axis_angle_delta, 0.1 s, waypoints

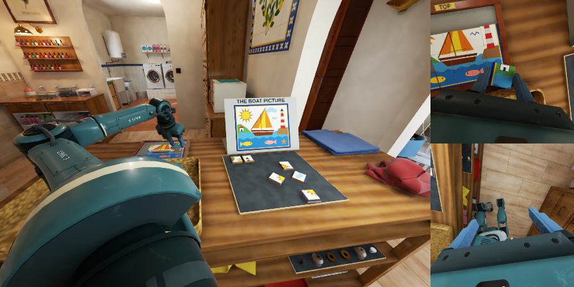R 357 -214 398, 0 0 -100, 0 -100 0, 110. L 251 675 99, 27 20 -94, 61 -79 0, 49. Base. Head 57 30. Camera 79 76 445, 47 73 -50, 84 -55 0

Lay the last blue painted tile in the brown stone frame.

right position: 0.0 0.0 0.0
left position: -8.4 8.2 0.0; rotation: 0.01 0.02 1.00 12.5; gripper: 4.3
base: 0.0 0.0 0.0
head: -0.2 0.0
